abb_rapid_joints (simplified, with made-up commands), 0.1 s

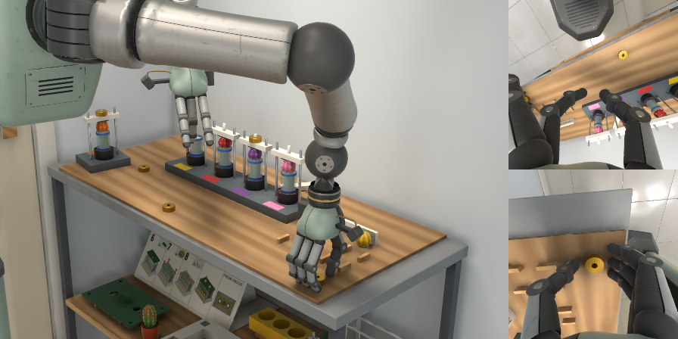R joints 86 48 -121 100 -58 -7 -53, 470 -302 867, -2 -1 -100, -98 -21 2, 42, tips 0 -30 145, 23 29 147, 0 30 147, -23 29 147. L joints 108 20 -108 127 -69 7 88, 376 48 1061, -1 -3 -100, 29 96 -3, 18, tips 0 19 145, 23 -102 129, 0 -17 147, -23 -102 129. Torso joints 850. Base. Camera -301 -1345 1578, 48 80 -36, 86 -51 1
T_ROB_R: MoveAbsJ [86.4,48.4,-120.8,99.5,-58.4,-6.9,-52.7], v10, fine, tool0;
T_ROB_R: g_MoveTo 42.5;
T_ROB_R: Set_thumb [0.0,-30.5,144.6];
T_ROB_R: Set_index [23.0,29.4,146.7];
T_ROB_R: Set_middle [0.0,29.7,146.6];
T_ROB_R: Set_ring [-23.0,29.4,146.6];
T_ROB_L: MoveAbsJ [108.5,20.2,-108.2,126.7,-68.6,6.8,88.4], v10, fine, tool0;
T_ROB_L: g_MoveTo 17.8;
T_ROB_L: Set_thumb [0.0,18.6,145.0];
T_ROB_L: Set_index [23.0,-102.3,129.3];
T_ROB_L: Set_middle [0.0,-17.0,146.7];
T_ROB_L: Set_ring [-23.0,-102.4,129.3];
Set_torso [849.6];
Set_base [0.0,0.0,0.0];

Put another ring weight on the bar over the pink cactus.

T_ROB_R: MoveAbsJ [86.1,47.8,-120.8,99.3,-58.8,-7.0,-51.7], v30, fine, tool0;
T_ROB_R: g_MoveTo 34.9;
T_ROB_R: Set_thumb [0.0,-25.5,144.6];
T_ROB_R: Set_index [23.0,24.4,146.7];
T_ROB_R: Set_middle [0.0,24.7,146.6];
T_ROB_R: Set_ring [-23.0,24.4,146.6];
T_ROB_L: MoveAbsJ [108.5,20.1,-108.2,126.7,-68.6,6.8,88.4], v10, fine, tool0;
T_ROB_L: g_MoveTo 18.1;
T_ROB_L: Set_thumb [0.0,18.7,145.0];
T_ROB_L: Set_middle [0.0,-17.6,146.7];
T_ROB_L: Set_ring [-23.0,-102.4,129.4];
Set_base [0.1,0.0,0.0];
